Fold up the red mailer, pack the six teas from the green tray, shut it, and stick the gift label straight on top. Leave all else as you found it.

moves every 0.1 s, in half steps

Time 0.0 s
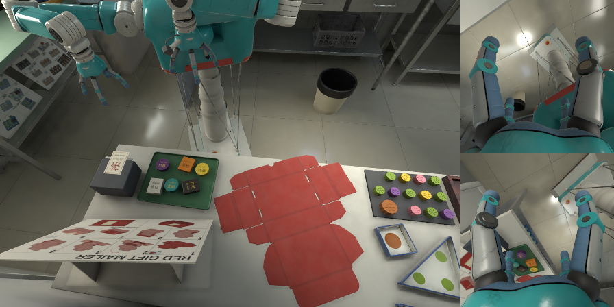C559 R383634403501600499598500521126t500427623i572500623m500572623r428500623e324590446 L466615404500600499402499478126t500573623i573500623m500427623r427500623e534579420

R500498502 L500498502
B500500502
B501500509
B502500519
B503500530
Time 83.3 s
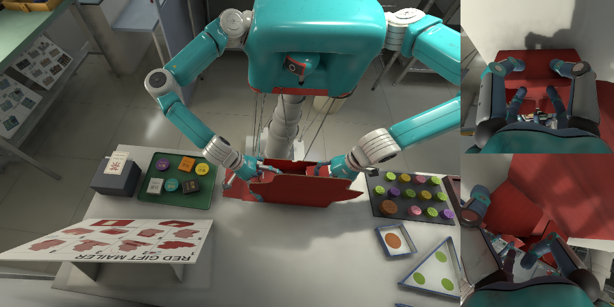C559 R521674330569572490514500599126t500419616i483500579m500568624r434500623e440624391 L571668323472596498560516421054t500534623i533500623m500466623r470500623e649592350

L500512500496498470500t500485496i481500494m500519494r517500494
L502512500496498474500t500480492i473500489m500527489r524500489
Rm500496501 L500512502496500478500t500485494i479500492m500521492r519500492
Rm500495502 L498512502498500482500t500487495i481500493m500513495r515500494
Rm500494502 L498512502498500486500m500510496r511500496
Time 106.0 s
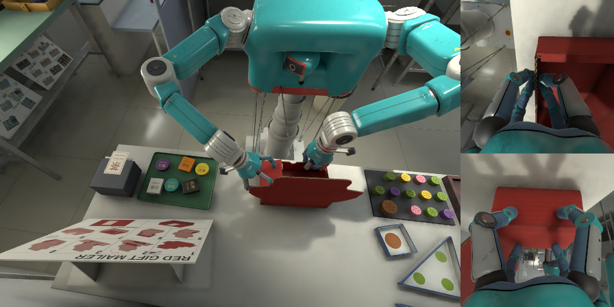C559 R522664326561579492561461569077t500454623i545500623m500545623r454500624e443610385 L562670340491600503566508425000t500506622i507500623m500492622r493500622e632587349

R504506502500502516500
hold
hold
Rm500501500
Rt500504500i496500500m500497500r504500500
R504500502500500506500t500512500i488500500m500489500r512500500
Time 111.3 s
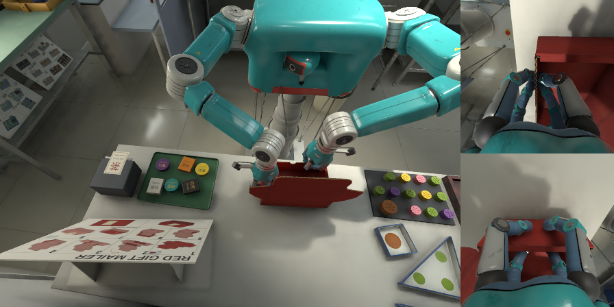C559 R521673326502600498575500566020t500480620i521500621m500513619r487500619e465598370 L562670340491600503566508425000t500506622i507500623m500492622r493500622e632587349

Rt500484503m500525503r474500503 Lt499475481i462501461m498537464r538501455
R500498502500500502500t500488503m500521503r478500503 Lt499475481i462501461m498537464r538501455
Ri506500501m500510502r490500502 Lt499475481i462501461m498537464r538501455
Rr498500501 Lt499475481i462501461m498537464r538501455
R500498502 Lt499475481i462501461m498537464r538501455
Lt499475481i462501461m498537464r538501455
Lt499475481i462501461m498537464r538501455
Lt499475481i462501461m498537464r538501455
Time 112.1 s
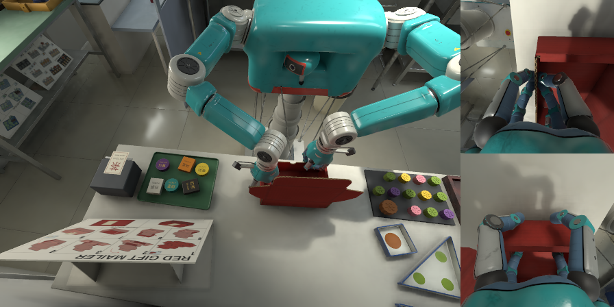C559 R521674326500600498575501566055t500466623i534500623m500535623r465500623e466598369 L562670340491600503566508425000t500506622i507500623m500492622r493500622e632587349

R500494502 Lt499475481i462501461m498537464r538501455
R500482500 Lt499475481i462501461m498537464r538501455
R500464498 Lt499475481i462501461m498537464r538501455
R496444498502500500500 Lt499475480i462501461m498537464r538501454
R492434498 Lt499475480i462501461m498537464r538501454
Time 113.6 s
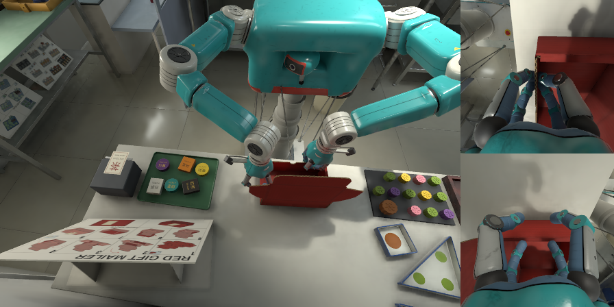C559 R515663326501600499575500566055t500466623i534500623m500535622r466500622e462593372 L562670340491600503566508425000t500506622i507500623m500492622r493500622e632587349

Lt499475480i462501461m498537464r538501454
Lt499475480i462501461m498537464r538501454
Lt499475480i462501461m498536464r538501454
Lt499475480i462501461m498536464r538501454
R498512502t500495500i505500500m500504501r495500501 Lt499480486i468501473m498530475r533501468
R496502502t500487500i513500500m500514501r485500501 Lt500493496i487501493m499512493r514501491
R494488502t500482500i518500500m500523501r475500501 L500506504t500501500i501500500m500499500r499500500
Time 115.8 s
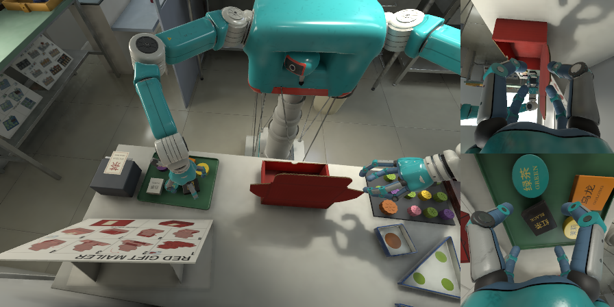C559 R458669324500600500587500549092t500448623i552500623m500553623r447500623e437596391 L589638306432573507548552429046t500529623i529500623m500470623r471500623e672596358

L536476458500498526500
L518486480
L506494496500500504500
hold
hold
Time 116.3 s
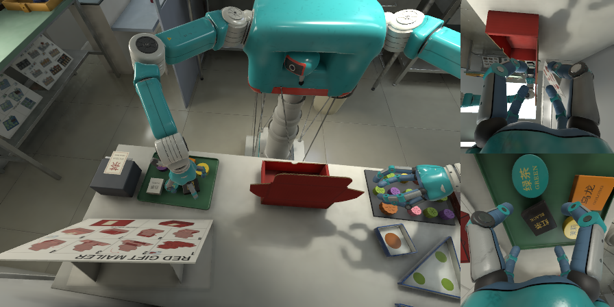C559 R458669324500600500587500549092t500448623i552500623m500553623r447500623e437596391 L593636302426567507544556430046t500529623i529500623m500470623r471500623e674599358

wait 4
L498496504
hold
hold
hold
R500506504500498500500t500507500i492500500m500492500r508500500
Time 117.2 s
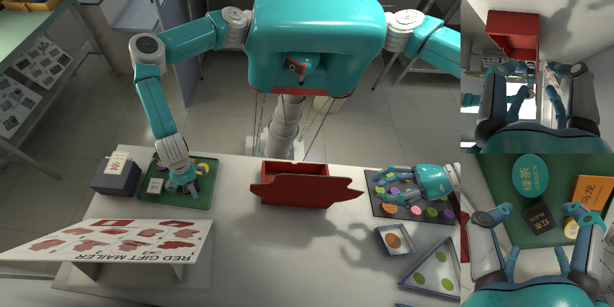C559 R458669324500600500587500549092t500448623i552500623m500553623r447500623e437596391 L592636302426567507544556430046t500529623i529500623m500470623r471500623e674599358

R500518504500496500500t500510500i488500500m500489500r512500500
R500530504500496500500i488500500m500489500r512500500
R500534504500496500500t500507500i488500500m500488500r512500500
R500528504t500504500i488500500m500488500r512500500
R500518502t500510500i488500500m500488500r512500500
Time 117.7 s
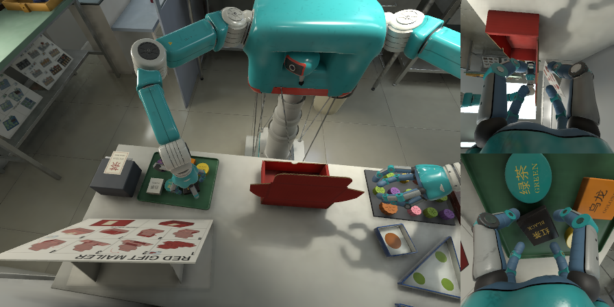C559 R458676325500600500586500552067t500459623i537500623m500539624r462500623e438599390 L592636302426567507544556430046t500529623i529500623m500470623r471500623e674599358

Rt500512500i488500500m500487500r512500500
Rt500512500i488500500m500487500r512500500
R500498502t500501499i498500499m500496499r502500499
Rt500504498i493500497m500490496r506500497
Rt500508497i488500495m500486494r510500495
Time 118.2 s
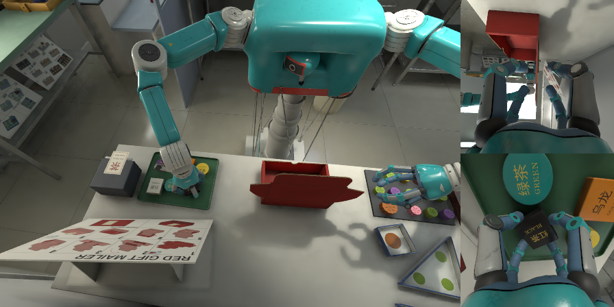C559 R458677325500600500586500552055t500464624i530500624m500532624r470500623e438600390 L592636303426567507544556430046t500529623i529500623m500470623r471500623e674599358

hold
hold
Rr509500497
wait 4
R500494502
hold
hold
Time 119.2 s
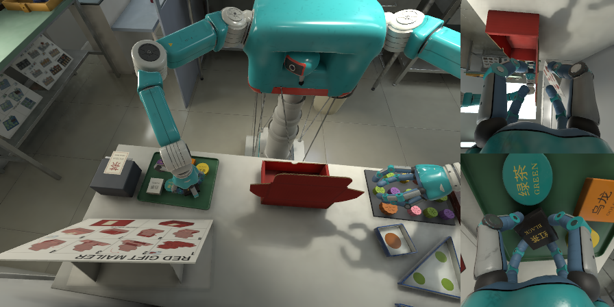C559 R458677325500600500586500552053t500465623i529500623m500531623r471500622e438600390 L592636302426567507544556430046t500529623i529500623m500470623r471500623e674599358

hold
R500484502
R504470502
R522452502500498500500e504472500
R544442506500496500500e508466496
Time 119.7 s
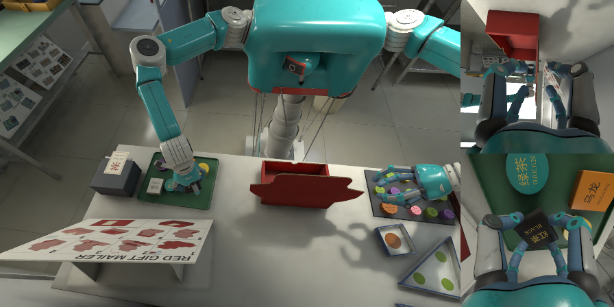C559 R461670325500600500585500553053t500465623i529500623m500531623r471500622e438597390 L592636302426567507544556430046t500529623i529500623m500470623r471500623e674599358

R576440510500494500500e514464492
R606446512500490500500
R622450514500488500500
R628458516500488500500
R632468520500490500500
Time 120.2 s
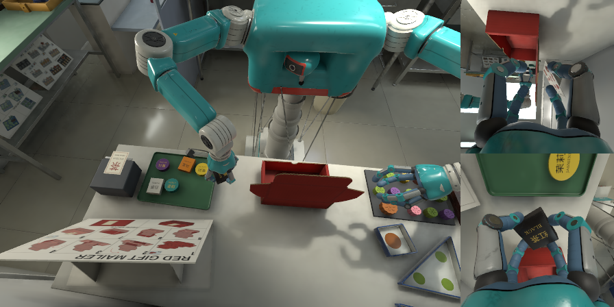C559 R491658328500600500580500560053t500465623i529500623m500531623r471500622e445589384 L592636302426567507544556430046t500529623i529500623m500470623r471500623e674599358

R634480522500492500500
R634490518500492500500
R632496508
R634500494
R634502484500498500500
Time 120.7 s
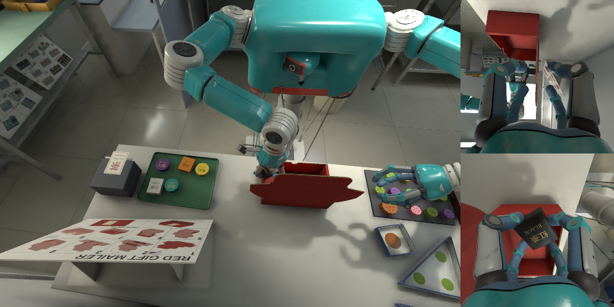C559 R528657330500600501577500564053t500465623i529500623m500531623r471500622e466589371 L592636302426567507544556430046t500529623i529500623m500470623r471500623e674599358

R630506478e618508462
R624510478e618514472
R602524482498500498500
R578540486
R548556492m501488496r508500498
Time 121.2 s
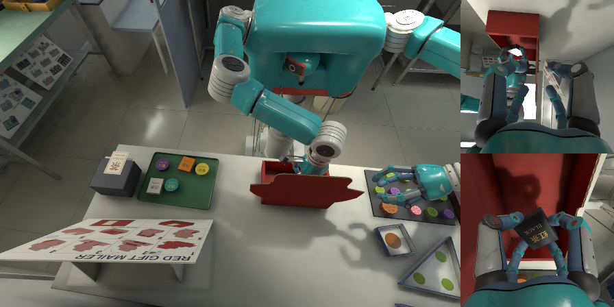C559 R555665324500600501577500564053t500465623i529500623m500531623r471500622e495595363 L592636302426567507544556430046t500529623i529500623m500470623r471500623e674599358

R526562498
R510556502
R504542502 L500498502
R502526502
R502512500
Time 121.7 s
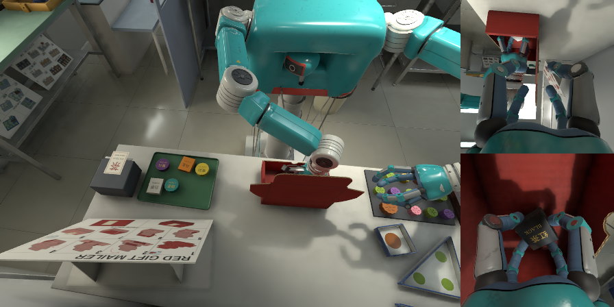C559 R558677324500600500577500564053t500465623i529500623m500532623r471500623e500603363 L592636302426567507544556430046t500529623i529500623m500470623r471500623e674600358

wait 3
R500498502t500504499i494500498m501494498r504500499
Rt500499500i499500500m500499500r501500500
Rt500498500i502500500m500501500r498500500
Rt500497500i503500500m500503500r497500500
Rt500496500i504500500m500504500r496500500
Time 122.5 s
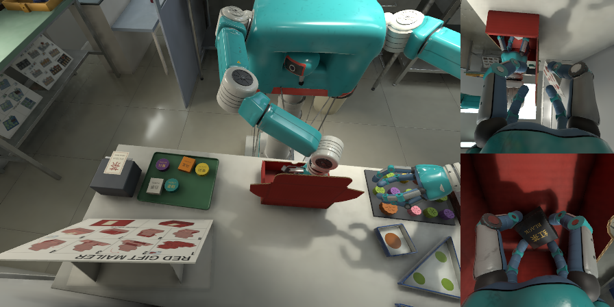C559 R558677324500600500577500564058t500462623i532500623m500534623r468500623e500604363 L592636302426567507544556430046t500529623i529500623m500470623r471500623e674600358

Rt500493500i511500500m500509500r490500500
Rt500487500i517500500m500515500r483500500
Rt500490500
Rt500494500
Ri505500500r495500500
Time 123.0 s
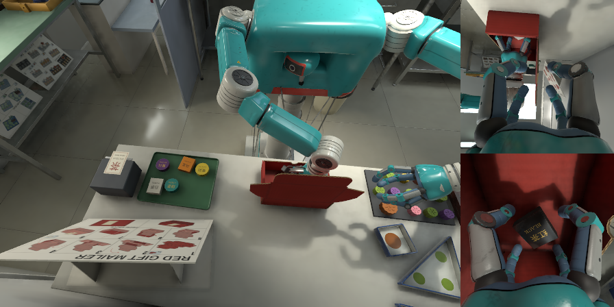C559 R558677324500600500577500564085t500450623i548500623m500549623r452500623e500604363 L592636302426567507544556430046t500529623i529500623m500470623r471500623e674600358

Rm500502500
hold
R500494502
R500492502
R500478502
R498460502
R494440502
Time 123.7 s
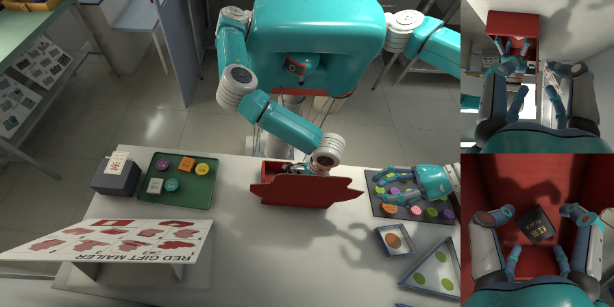C559 R558673324500600500577500564086t500450623i549500623m500549623r451500623e499601363 L592636302426567507544556430046t500529623i529500623m500470623r471500623e674600358

R488426504
R466432508
R432448514
R398464522
R376478526
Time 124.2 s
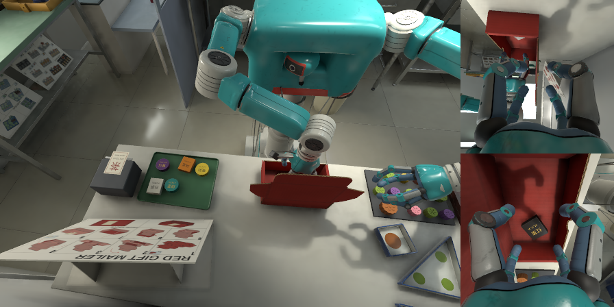C559 R544658327501600500577500564086t500450623i549500623m500549623r451500623e484591365 L592636302426567507544556430046t500529623i529500623m500470623r471500623e674600358

R364488530
R362490536
R366492542502502500500
R368494548
R368498546502504502500
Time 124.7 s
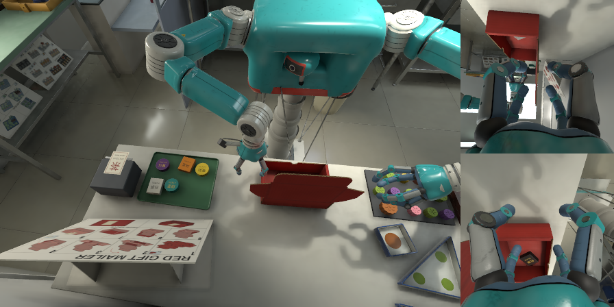C559 R507656337501600500577500564086t500450623i549500623m500549623r451500623e451587380 L592636302426567507544556430046t500529623i529500623m500470623r471500623e674600358

R366502540e412492582
R366504530500502500500e424494584
R362506520500502500500e436498582
R360508514
R360508512500502500500
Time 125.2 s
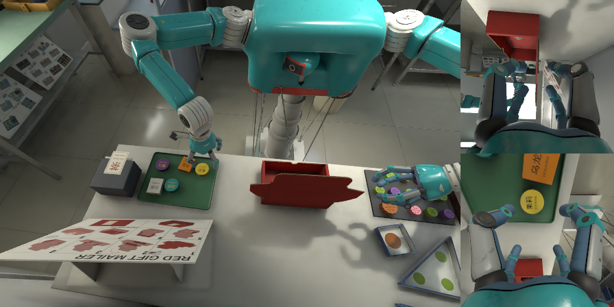C559 R470658344500600500579500562086t500450623i549500623m500549623r451500623e431586403 L592636302426567507544556430046t500529623i529500623m500470623r471500623e674600358

R362510512500502500500
R366512512500502500500
R382518512500502500500
R404528510
R430532508
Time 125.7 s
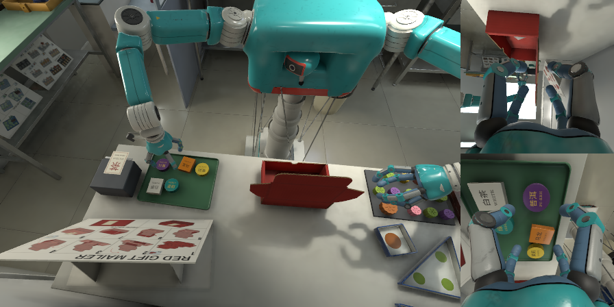C559 R436664347501600500580500560086t500450623i549500623m500549623r451500623e424589416 L592636303426567507544556430046t500529623i529500623m500470623r471500623e674599358

R458528504
R480518502
R494506502
hold
hold
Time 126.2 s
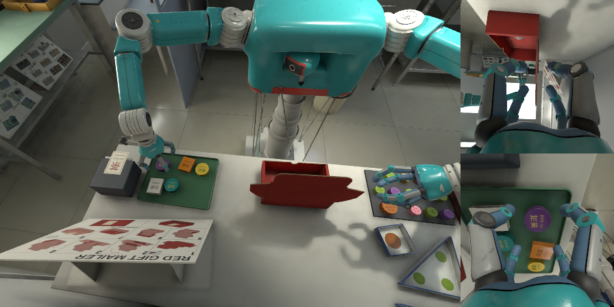C559 R430669348500600500580500561086t500450623i549500623m500549623r451500623e424591416 L592636302426567507544556430046t500529623i529500623m500470623r471500623e674599358

R502508502t500509500i492500500m500492500r509500500
R500520502t500512500i489500500m500488500r512500500
R500530502t500511500i489500500m500488500r512500500e502508490
R500534502t500512500i488500500m500488500r512500500e504506486
R502528502t500512500i488500500m500488500r512500500e502510490
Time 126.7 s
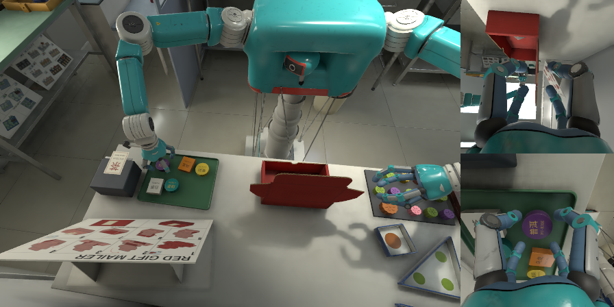C559 R430675348500600500580500560062t500463623i539500624m500538623r462500623e424593414 L592636302426567507544556430046t500529623i529500623m500470623r471500623e674599358

R500516502t500513500i487500500m500488500r512500500e500510496
R500506502t500511500i487500500m500488500r512500500e500504498
Rt500501500i497500500m500499500r505500500
Rt500504498i495500498m500495498r504500498
R500500502t500508496i489500495m500490496r509500496
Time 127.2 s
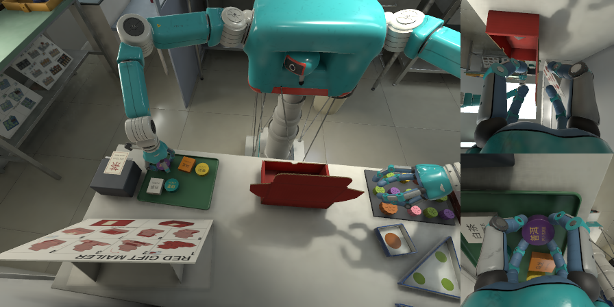C559 R430677348500600499580500560046t500471624i531500624m500531624r471500624e424594414 L592636303426567507544556430046t500529623i529500623m500470623r471500623e674599358

Rt500511496i485500494m500486495r512500495
hold
Ri487500496
Rt500509497
R500496502
R502484502
R506470502
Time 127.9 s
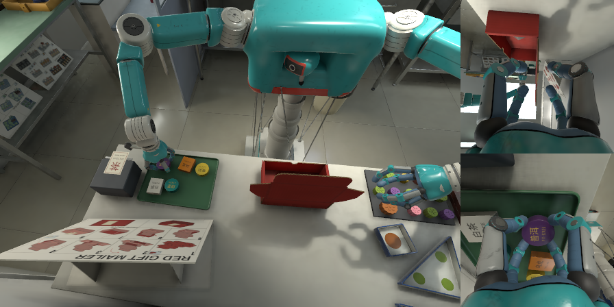C559 R430676348500600500580500561044t500472623i530500623m500530623r472500623e424593414 L592636302426567507544556430046t500529623i529500623m500470623r471500623e674599358

R526456498
R552448496
R588452494
R616460492502498500500
R634466490
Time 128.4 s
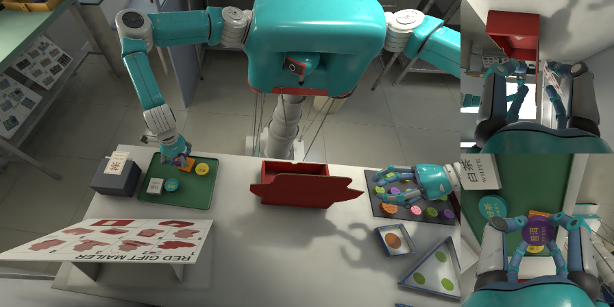C559 R452664346500600500579500561044t500472623i530500623m500530623r472500623e426589411 L592636303426567507544556430046t500529623i529500623m500470623r471500623e674599358

R638470490500498500500e532486442
R640470490498498500500
R640470488500496500500
R638474484
R636478476500498500500
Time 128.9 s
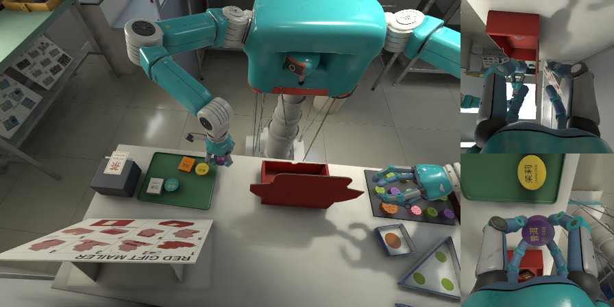C559 R489658342500600501578500563044t500472623i530500623m500530623r472500623e438587393 L592636302426567507544556430046t500529623i529500623m500470623r471500623e674599358

R636484464498498500500e588494414
R636492456
R632500452500498500500
R626510452
R606524462
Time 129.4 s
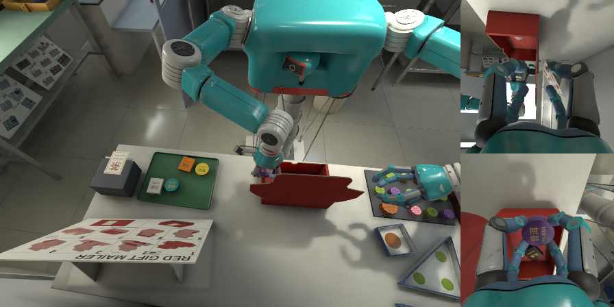C559 R525658329500600501577500564044t500472623i530500623m500530623r472500623e465589371 L592636302426567507544556430046t500529623i529500623m500470623r471500623e674599358

R584540472 L500496502
R554558484
R530566494
R514560500498500498500
R508546502
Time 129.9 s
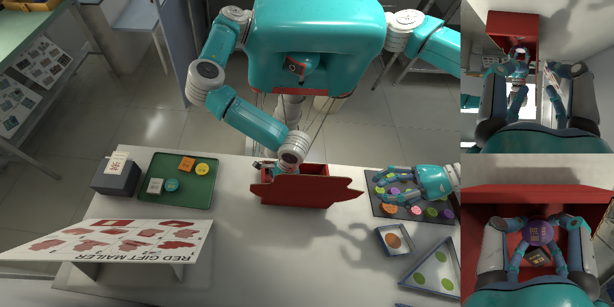C559 R536674326500600500577499564044t500472623i530500623m500530623r472500623e479599365 L592636302426567507544556430046t500529623i529500623m500470623r471500623e674599358

R502528502
R502514502
hold
hold
hold
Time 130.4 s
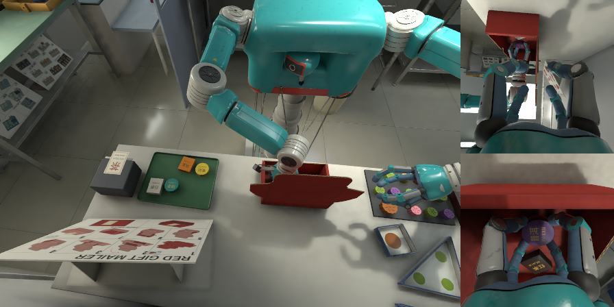C559 R536677326500600500577500564044t500472623i530500623m500530623r472500623e480602365 L592636302426567507544556430046t500529623i529500623m500470623r471500623e674599358

Rt500505498i493500498m500493498r506500498
Rt500499500i499500500m500499500r501500500
Rt500498500i502500500m500502500r498500500
Rt500497500i503500500m500503500r497500500
Rt500497500i504500500m500504500r496500500
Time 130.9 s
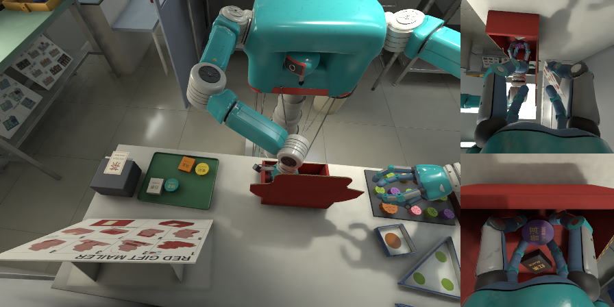C559 R536677326500600500577500564049t500470623i532500623m500532623r470500623e480601365 L592636302426567507544556430046t500529623i529500623m500470623r471500623e674599358

Rt500492500i507500500m500507500r493500500
Rt500485500i515500500m500515500r485500500
Rt500478500i521500500m500522500r478500500
Rt500480500i520500500m500519500r479500500
Ri513500499
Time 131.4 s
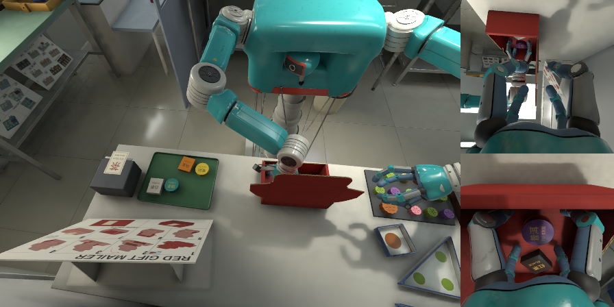C559 R536677326500600500577500564094t500446624i553500624m500554624r448500624e480601365 L592636302426567507544556430046t500529623i529500623m500470623r471500623e674599358

hold
hold
hold
hold
hold
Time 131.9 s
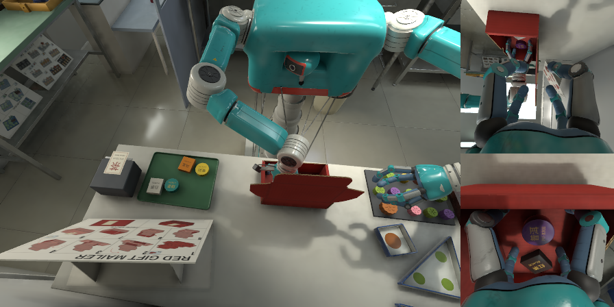C559 R536677326500600500577500564100t500443624i557500623m500556624r443500623e480601365 L592636302426567507544556430046t500529623i529500623m500470623r471500623e674599358

hold
hold
R500494502
R500480502
R500460500
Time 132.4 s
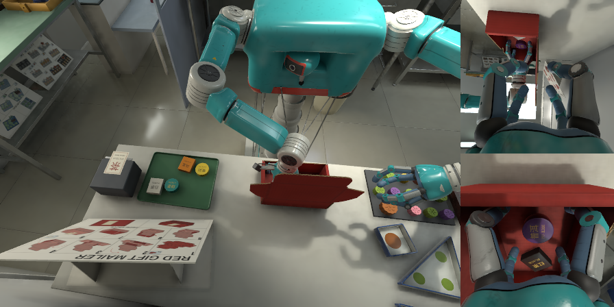C559 R536675326500600500577500564100t500443624i557500623m500556624r443500623e479601365 L592636302426567507544556430046t500529623i529500623m500470623r471500623e674599358

R496442502
R490430504
R472428510
R442440522
R410458524
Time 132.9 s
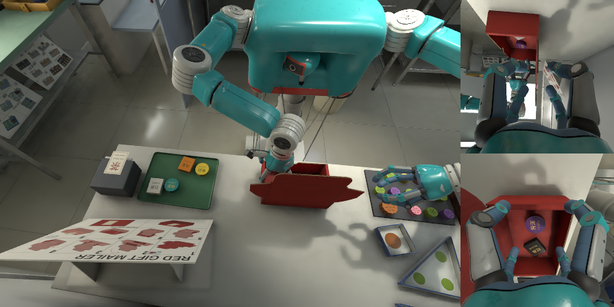C559 R527659329500600500577500564100t500443624i557500623m500557624r443500623e471591368 L592636302426567507544556430046t500529623i529500623m500470623r471500623e674599358

R386476520
R372488510502502500500
R368494494e424490550
R366498486500502500500e434498548
R366502486500504500500e440504548
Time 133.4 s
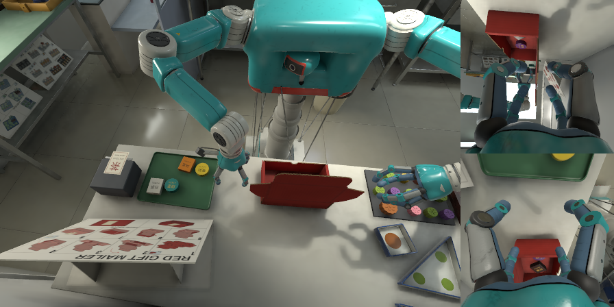C559 R492657328501600500578499563100t500443624i557500623m500557624r443500623e448588382 L592636302426567507544556430046t500529623i529500623m500470623r471500623e674599358

R364506492
R362506496
R364506498500502502500
R364508500
R364510498500502500500
